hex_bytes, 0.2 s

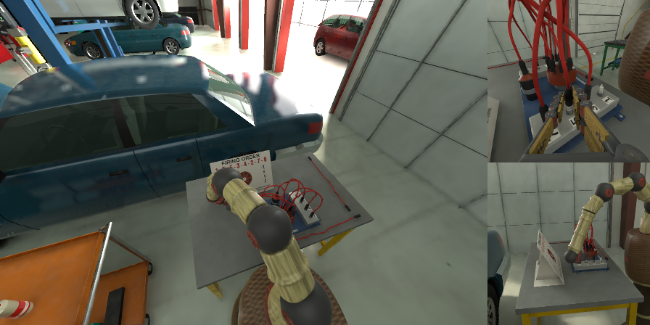R 77 915 479, 92 34 -20, -21 1 -98, 17. Base. Camera 1009, 0 71 70, 100 0 0

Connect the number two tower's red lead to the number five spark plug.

800800800800800800FFF800800800
